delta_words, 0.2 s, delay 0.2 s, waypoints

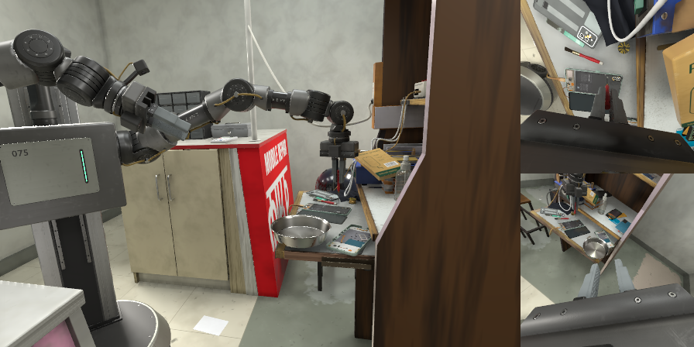R -168 39 640, 85 51 12, 40 -49 -78, 28. L 241 234 930, 0 100 1, 81 0 -58, 9. Camera 337, -1 21 98, 100 5 0

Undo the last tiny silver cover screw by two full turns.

R away 1 tipaway 0 L up 1 away 1 cw 55 close 8
